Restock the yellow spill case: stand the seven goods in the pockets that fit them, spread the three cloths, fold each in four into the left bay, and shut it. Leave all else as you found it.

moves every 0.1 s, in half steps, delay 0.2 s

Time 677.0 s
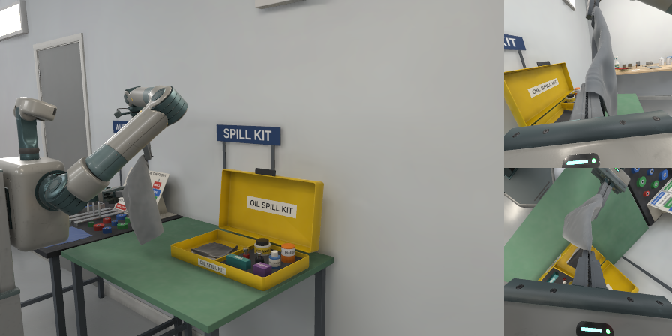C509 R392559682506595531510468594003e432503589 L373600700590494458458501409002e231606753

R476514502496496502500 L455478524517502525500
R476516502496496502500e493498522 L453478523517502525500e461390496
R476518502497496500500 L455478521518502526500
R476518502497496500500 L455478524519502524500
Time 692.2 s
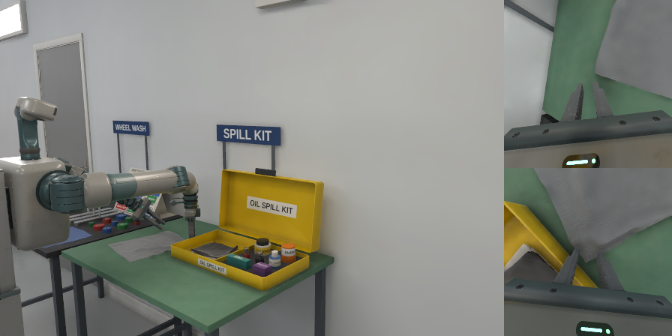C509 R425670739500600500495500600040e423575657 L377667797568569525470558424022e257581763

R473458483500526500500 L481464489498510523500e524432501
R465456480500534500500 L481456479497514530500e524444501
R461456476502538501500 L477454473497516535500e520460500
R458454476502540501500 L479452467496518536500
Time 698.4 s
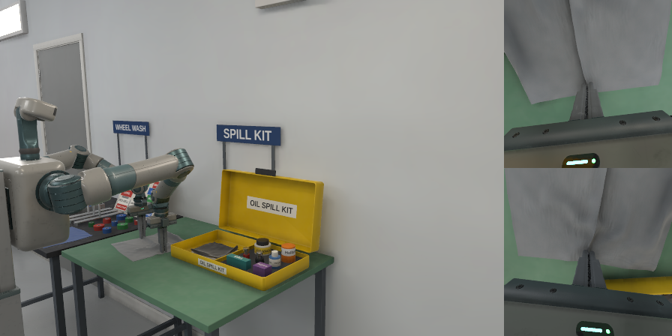C509 R395674716500600500580500559002e427560652 L357674767500600500419500441002e282566762

R501502496e528582476 Le506502499
Re525582473
Re519588474
Re513588479
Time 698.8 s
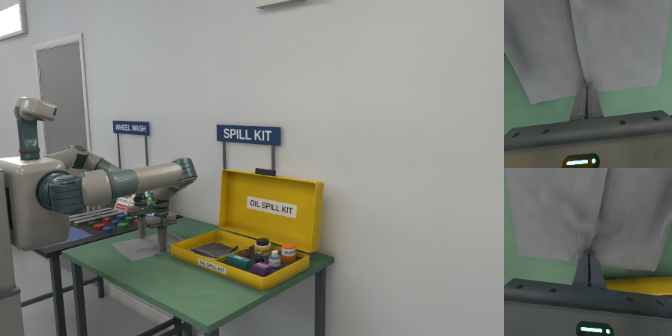C509 R394674716500600500580500560002e431569648 L357674767500600500419500441002e282566762

R501498498e507576483 L500496497
R500490497e505552486 L498488499
R500476497500502500500e503518492 L498474499
R496454495e503484500 L498452499
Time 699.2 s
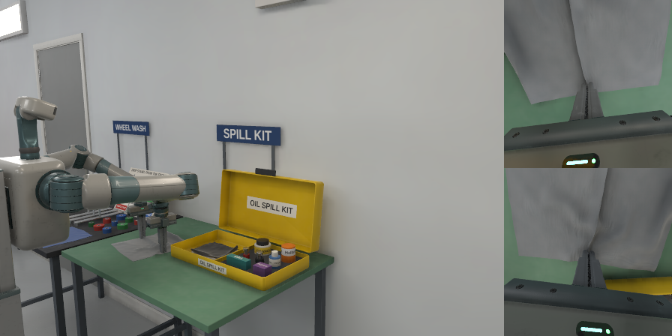C509 R394674716500600500580500559002e434582644 L357674767500600500419500441002e282565762

R494434495e504466501 L497434498500502500500
R490420493500502500500 L494420498500504500500
R490414493500504500500 L494412498e485456497
R489410494 L496410499e488456496
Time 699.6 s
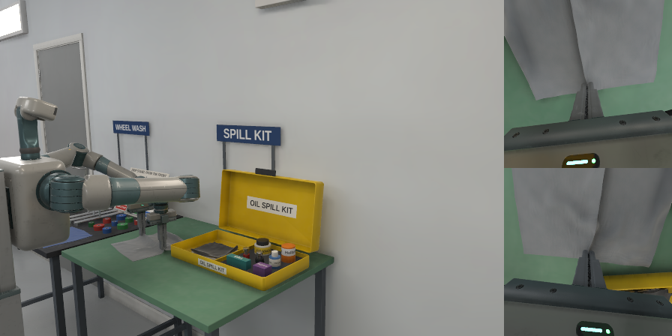C509 R394668715500600500581500559002e435582643 L357668767500600500419500441002e280562762

R489410494500504500500 L496410499500504500500e486454495
R489410494 L494410501e486460495
R489410494500504500500 L494408501500504500500e488458493
R490410493 L494410498e490460493
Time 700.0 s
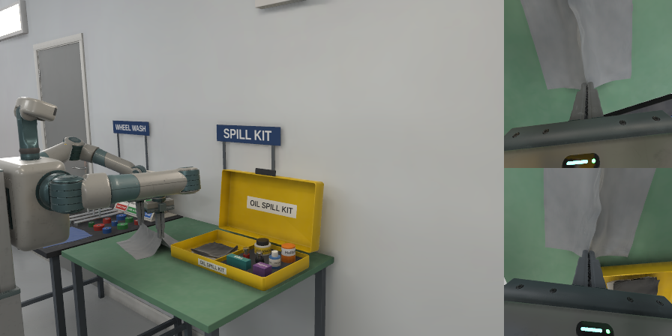C509 R392654715500600501582500557002e436573642 L356654767500600500418500443002e276554761

R486414492500506500500 L494414498499506502500e493464492
R477422491499508502500 L496424499499510502500e495472494
R463438490499516502500 L493436502500516503500e499478494
R442452487498524503500 L492450504499524504500e504484495
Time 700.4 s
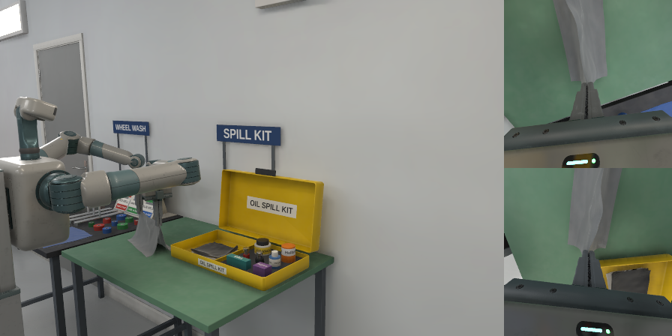C509 R391639714500600501583499555002e436565642 L355639768500600500417500445002e273547760

R425466484498532506500 L491464506498532506500
R411474482498536506500 L491474506498536506500
R405478480497540508500 L489478504498540506500
R403480480497540508500 L489480504500540507500
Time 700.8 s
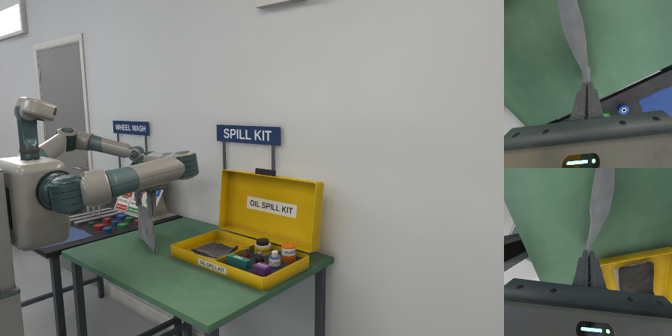C509 R383631713499600500589501545002e434559644 L354631769498600500411498455002e272543759

R404480482498542509500 L489480504500540507500
R404482482500540507500 L491482506500540507500
R406482483500542507500 L492482504498542509500e517496497
R407484488500540507500 L495484504500542507500e520494497
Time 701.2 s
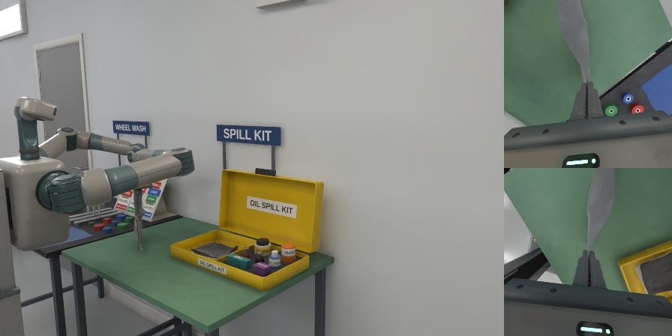C509 R367627710495600499597505524002e429557649 L352627770494600500403495476002e273543759

R409486492498542509500 L497486500500542507500
R413490500500540507500 L500490497500540507500
R416494506501542508500 L501492496500540507500
R421496514502540507500 L505496494502540507500
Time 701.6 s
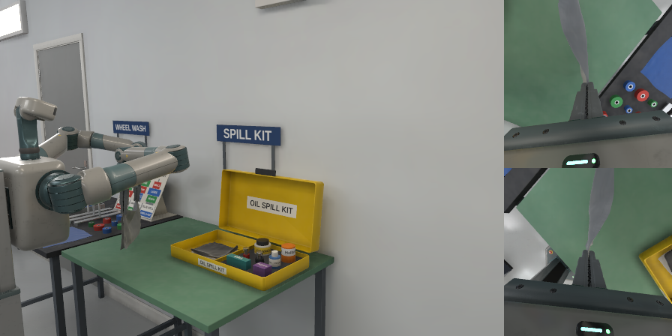C509 R352625709491600501600509501002e423555655 L351625771490600501400490499002e274542759

R423498517502542507500 L506498492502542507500
R423500520502540507500 L507500490504542505500
R423500520502542507500 L508500489502542507500e521498495
R425500521502542507500 L508500489501542506500e521496495
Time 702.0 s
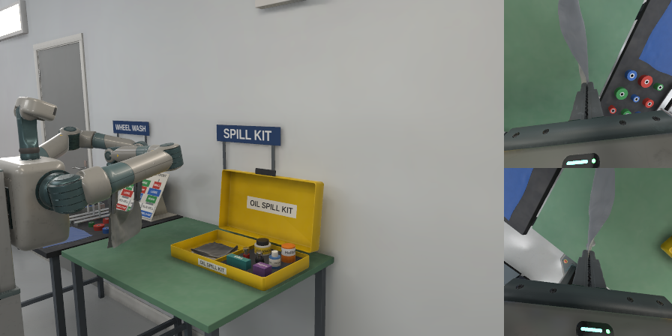C509 R338624711488599504597513478002e416554660 L352625771487599504403486522002e277542759

R425500521504542508500 L508498489502542507500
R427500521505540506500 L508498489504540505500
R430500521504538505500 L508500489504538505500
R437500518504534505500 L510500490502534504500
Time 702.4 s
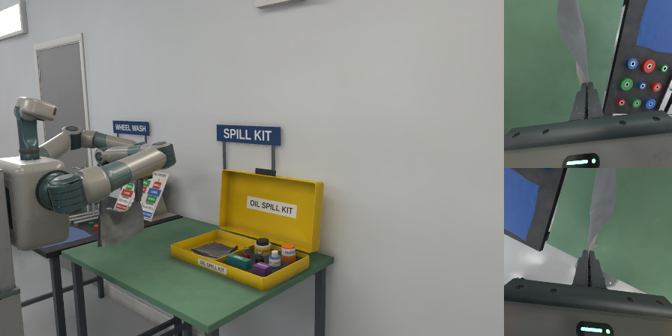C509 R326625715486599508588516456002e408553666 L353625770485599508412483544002e279541758

R447500515502528504500 L506500492502530504500
R460500510502522504500 L505498494500522503500
R476498505 L504498495500514503500
R489498502500508503500
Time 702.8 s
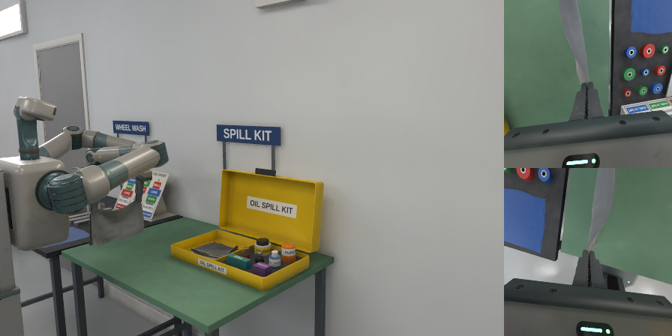C509 R315625719485598513577520439002e399552670 L354625768485598513423480561002e281541758

hold
R500498497
hold
hold
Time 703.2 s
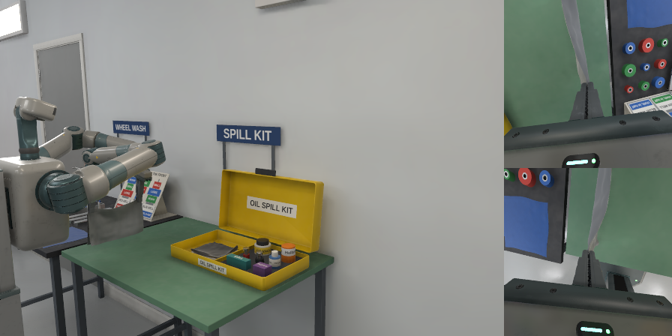C509 R312625720485598514573521435002e397552672 L355625768484598514427479565002e282541757

hold
hold
hold
hold
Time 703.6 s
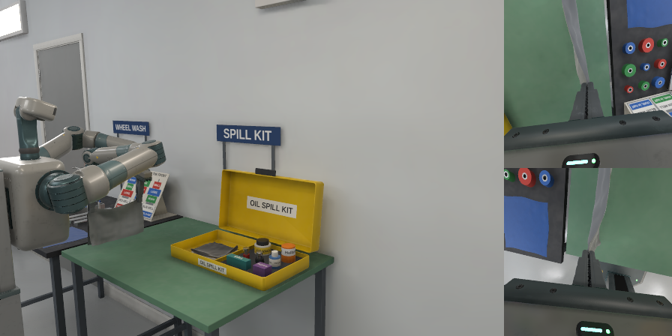C509 R312625720484598514573521435002e397552672 L354625768484598514427479565002e282541757

hold
L501498496
R505504494 L503502492
R508510489502500501500 L509510487502500501500
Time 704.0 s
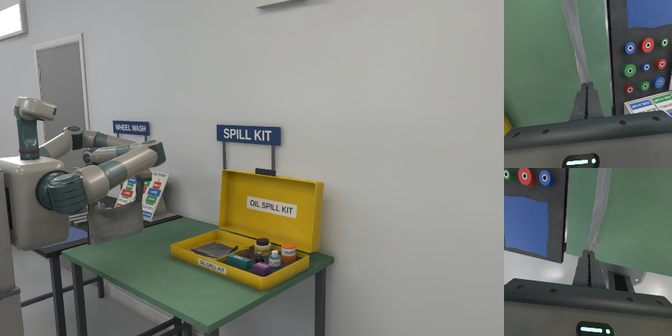C509 R312625720484598514573521435002e397552672 L355625768484598514427479565002e282541757

R520524480505500504500 L520522480505500504500
R527534473505500506500 L529534471505500506500
R536546464507500508500 L536546464507502508500e566516489
R541552461507500508500 L541552461507502508500
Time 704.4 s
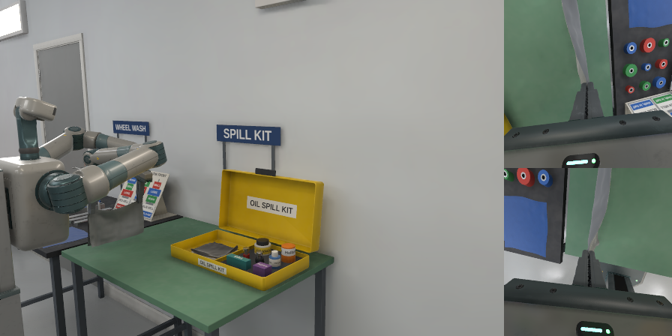C509 R313627719484598515573522435002e399553671 L356627767484598515427478565002e284542757

R544554458507500508500 L544554460507502508500
R544556458507500508500 L544554458507500508500
R545554456505500506500e563542462 L545554456507500508500
R546554454505500506500e564538457 L546552454506500505500
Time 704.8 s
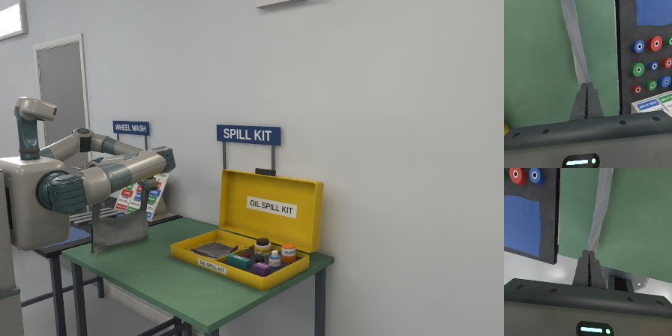C509 R319635714480596519572527436002e409559666 L362635761480596518429473565002e295545755

R549550454504500505500 L548550456505500504500
R549550454504500505500 L549550454505500504500
R549550454 L549550454e573538472
R549550454502500504500 L550550452503500502500e574534467
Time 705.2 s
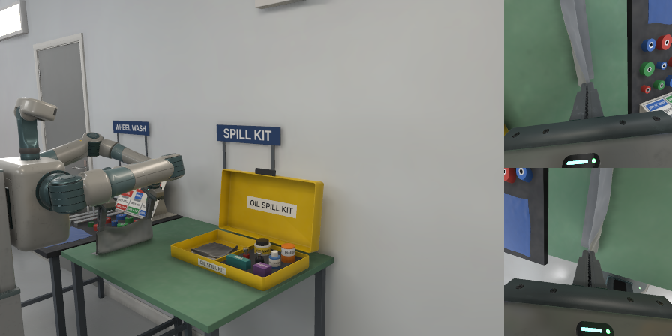C509 R327644707476595522571532437002e419565660 L370644755476595521430468563002e307550752

R550550452502500504500 L550550452503500502500
R550550452502500504500 L550550452503502502500
R550550452503500502500 L549550454503500502500
R548550456503500502500e548544441 L548548456503500502500
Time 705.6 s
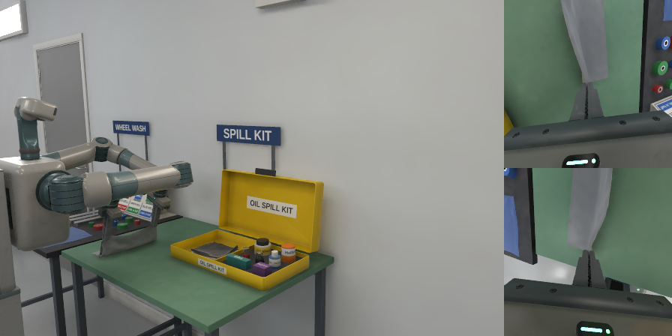C509 R335653700474594523570535437002e428572652 L378653747474594523430465563002e318555747

R542546459503500502500e544536443 L542544459503500502500
R538542461e538530448 L539540464
R535536466e532526454 L535536466
R534534468e530522455 L534534468
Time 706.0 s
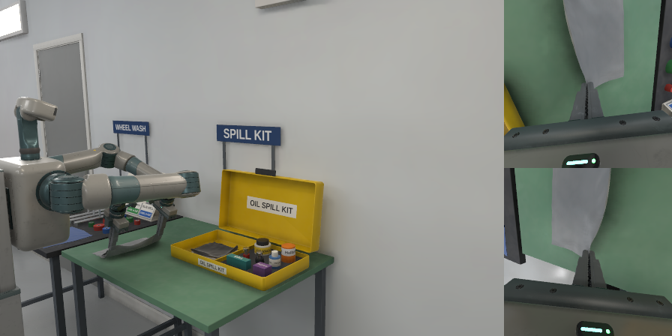C509 R343661692473593525569537438002e436579642 L386661740472593524431463562002e329562740

R531534468e526524457 L533532469
R531532468e526520457 L530532470
R526526475 L526526475
R519520481 L517520480
